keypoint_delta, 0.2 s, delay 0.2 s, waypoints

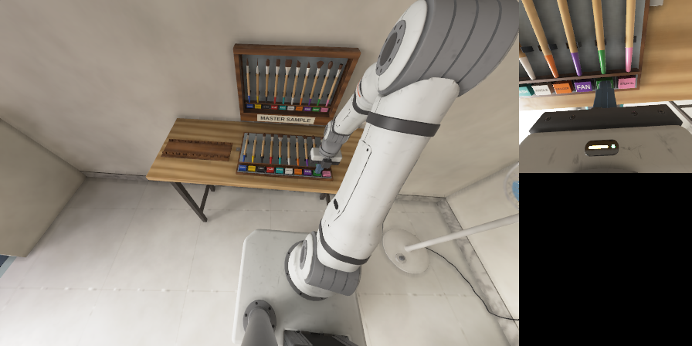R 259 627 434, 0 100 0, 100 0 -8, 0. Base. Camera 655, 0 83 56, 100 0 0

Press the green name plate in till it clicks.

R501509500498500500498501500 B500500500
